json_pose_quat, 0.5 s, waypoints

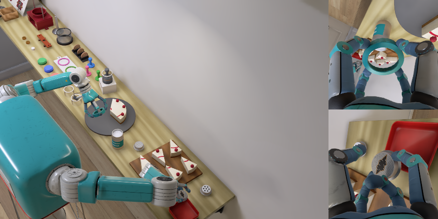R 482 -396 94, 52 -46 -72, -53 49 -69, 13, tips 0 -44 123, 27 0 125, 0 -18 79, -27 0 126. L 430 188 182, 13 -56 -82, 23 82 -52, 60, tips 0 36 123, 36 0 123, 0 -37 123, -37 0 123. Camera -253 -1000 1626, 48 50 -72, 76 -64 6
{"right": {"position": [0.482, -0.396, 0.094], "rotation": [0.155, -0.376, 0.848, -0.340], "gripper": 0.013, "thumb": [0.000, -0.044, 0.123], "index": [0.027, 0.000, 0.125], "middle": [0.000, -0.018, 0.079], "ring": [-0.027, 0.000, 0.126]}, "left": {"position": [0.430, 0.188, 0.182], "rotation": [0.097, 0.093, 0.949, -0.284], "gripper": 0.060, "thumb": [0.000, 0.036, 0.123], "index": [0.036, 0.000, 0.123], "middle": [0.000, -0.037, 0.123], "ring": [-0.037, 0.000, 0.123]}}

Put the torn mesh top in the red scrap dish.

{"right": {"position": [0.474, -0.452, 0.062], "rotation": [0.125, -0.307, 0.875, -0.352], "gripper": 0.014, "thumb": [0.000, -0.045, 0.123], "index": [0.014, 0.000, 0.121], "middle": [0.000, -0.017, 0.080], "ring": [-0.013, 0.000, 0.121]}, "left": {"gripper": 0.045, "thumb": [0.000, 0.016, 0.117], "index": [0.003, -0.005, 0.110], "middle": [0.000, -0.003, 0.109], "ring": [-0.004, -0.005, 0.109]}}
